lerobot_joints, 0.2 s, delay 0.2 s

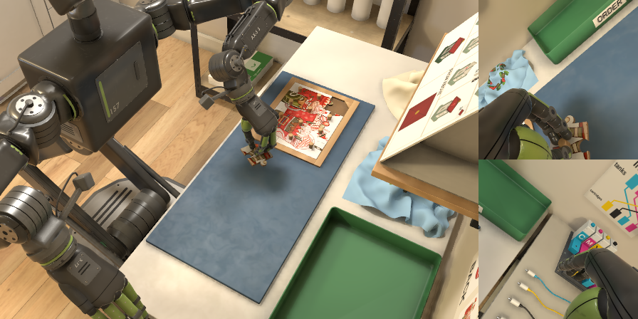R joints 81 79 -43 99 -97 93 -163, 441 -449 227, 0 0 -100, 100 0 0, 96, tips 15 -12 123, 21 106 124, 4 106 125, -13 107 122, -28 104 102. L joints 106 38 -100 128 62 -78 90, 425 80 75, 0 -3 -100, -100 9 0, 5, tips 15 -35 124, 24 -54 126, 6 -56 125, -10 -40 63, -21 -39 57. Torso joints 280. Base. Camera 792 -642 1010, -32 55 -77, 86 50 0
{"right_j1.pos": 80.9, "right_j2.pos": 79.0, "right_j3.pos": -42.6, "right_j4.pos": 99.4, "right_j5.pos": -97.5, "right_j6.pos": 93.1, "right_j7.pos": -163.2, "right_grip.pos": 100, "right_thumb_x.pos": 15.0, "right_thumb_y.pos": -12.0, "right_thumb_z.pos": 123.1, "right_index_x.pos": 21.1, "right_index_y.pos": 105.6, "right_index_z.pos": 124.2, "right_middle_x.pos": 4.0, "right_middle_y.pos": 106.2, "right_middle_z.pos": 125.3, "right_ring_x.pos": -12.5, "right_ring_y.pos": 106.7, "right_ring_z.pos": 121.6, "right_little_x.pos": -28.1, "right_little_y.pos": 104.4, "right_little_z.pos": 102.2, "left_j1.pos": 105.9, "left_j2.pos": 38.5, "left_j3.pos": -100.0, "left_j4.pos": 128.2, "left_j5.pos": 62.3, "left_j6.pos": -78.3, "left_j7.pos": 89.7, "left_grip.pos": 5, "left_thumb_x.pos": 15.0, "left_thumb_y.pos": -35.4, "left_thumb_z.pos": 124.3, "left_index_x.pos": 24.5, "left_index_y.pos": -54.0, "left_index_z.pos": 125.5, "left_middle_x.pos": 6.3, "left_middle_y.pos": -56.3, "left_middle_z.pos": 125.0, "left_ring_x.pos": -9.7, "left_ring_y.pos": -40.4, "left_ring_z.pos": 63.1, "left_little_x.pos": -21.3, "left_little_y.pos": -39.5, "left_little_z.pos": 56.8, "t1.pos": 279.7, "forward.pos": 0.0, "left.pos": 0.0, "turn_left.pos": 0.0}

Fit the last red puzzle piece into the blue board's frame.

{"right_j1.pos": 81.1, "right_j2.pos": 78.8, "right_j3.pos": -42.6, "right_j4.pos": 99.1, "right_j5.pos": -97.5, "right_j6.pos": 93.4, "right_j7.pos": -163.4, "right_grip.pos": 100, "right_thumb_x.pos": 14.9, "right_thumb_y.pos": -11.9, "right_thumb_z.pos": 123.1, "right_index_x.pos": 21.1, "right_index_y.pos": 105.6, "right_index_z.pos": 124.2, "right_middle_x.pos": 3.9, "right_middle_y.pos": 106.2, "right_middle_z.pos": 125.3, "right_ring_x.pos": -12.6, "right_ring_y.pos": 106.7, "right_ring_z.pos": 121.6, "right_little_x.pos": -28.2, "right_little_y.pos": 104.3, "right_little_z.pos": 102.2, "left_j1.pos": 106.6, "left_j2.pos": 59.8, "left_j3.pos": -102.6, "left_j4.pos": 123.2, "left_j5.pos": 71.6, "left_j6.pos": -58.7, "left_j7.pos": 50.0, "left_grip.pos": 0, "left_thumb_x.pos": 15.7, "left_thumb_y.pos": -38.6, "left_thumb_z.pos": 123.5, "left_index_x.pos": 23.8, "left_index_y.pos": -51.8, "left_index_z.pos": 124.8, "left_middle_x.pos": 6.3, "left_middle_y.pos": -55.0, "left_middle_z.pos": 124.4, "left_ring_x.pos": -9.8, "left_ring_y.pos": -40.5, "left_ring_z.pos": 63.8, "left_little_x.pos": -20.7, "left_little_y.pos": -39.4, "left_little_z.pos": 57.3, "t1.pos": 278.2, "forward.pos": 0.0, "left.pos": -0.1, "turn_left.pos": 0.0}
